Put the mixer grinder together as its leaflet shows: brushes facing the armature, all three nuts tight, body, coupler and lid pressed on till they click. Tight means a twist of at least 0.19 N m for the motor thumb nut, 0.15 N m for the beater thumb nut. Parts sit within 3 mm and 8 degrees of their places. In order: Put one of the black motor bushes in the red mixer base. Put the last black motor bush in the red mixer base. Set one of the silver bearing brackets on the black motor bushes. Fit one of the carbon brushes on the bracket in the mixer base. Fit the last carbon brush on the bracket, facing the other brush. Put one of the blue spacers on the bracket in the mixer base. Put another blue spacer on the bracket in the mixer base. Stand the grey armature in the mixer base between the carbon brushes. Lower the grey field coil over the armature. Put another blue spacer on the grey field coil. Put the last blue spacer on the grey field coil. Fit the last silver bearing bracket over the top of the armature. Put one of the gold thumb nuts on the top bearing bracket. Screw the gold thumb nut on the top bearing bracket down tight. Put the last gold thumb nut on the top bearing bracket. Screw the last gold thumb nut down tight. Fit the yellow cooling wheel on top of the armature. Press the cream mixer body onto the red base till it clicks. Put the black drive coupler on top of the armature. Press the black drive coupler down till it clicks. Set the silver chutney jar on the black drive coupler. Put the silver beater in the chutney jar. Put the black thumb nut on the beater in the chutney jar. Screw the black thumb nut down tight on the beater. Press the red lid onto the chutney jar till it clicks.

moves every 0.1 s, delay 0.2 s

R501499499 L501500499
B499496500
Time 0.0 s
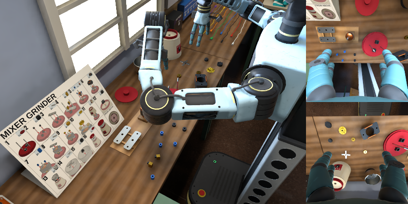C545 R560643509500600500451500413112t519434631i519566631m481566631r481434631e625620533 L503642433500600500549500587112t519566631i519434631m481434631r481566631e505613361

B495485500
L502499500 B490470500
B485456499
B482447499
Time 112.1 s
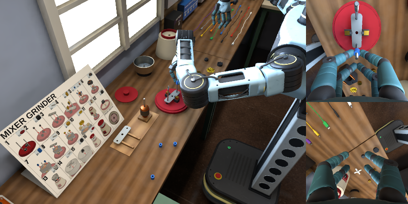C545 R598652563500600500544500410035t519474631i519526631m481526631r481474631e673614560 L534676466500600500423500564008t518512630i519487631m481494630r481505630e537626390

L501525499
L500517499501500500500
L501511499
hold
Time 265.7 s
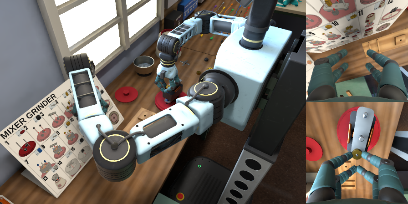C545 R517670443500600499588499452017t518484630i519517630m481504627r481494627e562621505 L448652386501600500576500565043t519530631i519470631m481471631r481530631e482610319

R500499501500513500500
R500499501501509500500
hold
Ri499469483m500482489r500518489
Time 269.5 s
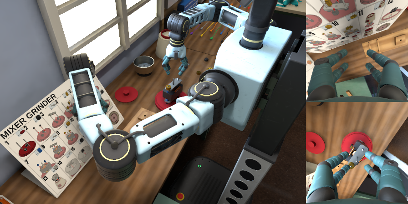C545 R527657461499600499600501494036t519474631i519526631m481526631r481474631e579613517 L448652386501600500576499565043t519530631i519470631m481471631r481530631e482609319

R518514527500475500500
R518515528500475500500
R517516528500475500500
R517516528501474500500
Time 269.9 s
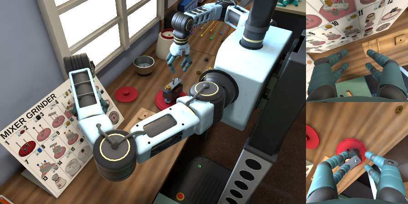C545 R532660470499600500598501521036t519474631i519526631m481526631r481474631e589614520 L448652386501600500576499565043t519530631i519470631m481471631r481530631e482609319

R517517528501474500500
R517517529501474500500
R516517529500475500500
R517516529500475500500
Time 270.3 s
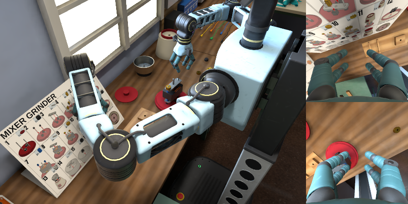C545 R537665479499600500588501548036t519474631i519526631m481526631r481474631e600615522 L448652386501600500576499565043t519530631i519470631m481471631r481530631e482609319

R517516528500475500500
R518516528501475500500
R519517527501474500500
R521516526501474500500
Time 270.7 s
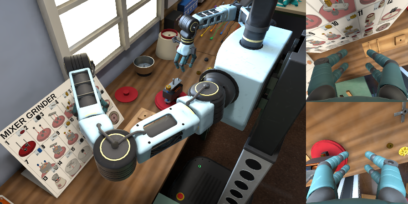C545 R542671488499600499571501570036t519474631i519526631m481526631r481474631e611616522 L448652386501600500576500565043t519530631i519470631m481471631r481530631e482609319

R522517525501474500500
R523516524500475500500
R524516523500475500500
R525516522500475500500
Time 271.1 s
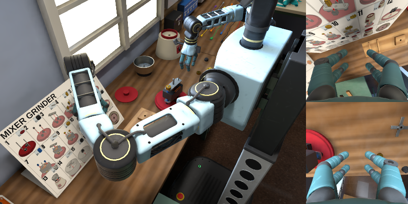C545 R548676496500600499549501587036t519474631i519526631m481526631r481474631e620615521 L448652386501600500576500565043t519530631i519470631m481471631r481530631e482609319

R527517521501474500500
R528517519501474500500
R529516519501474500500
R529516518500475500500
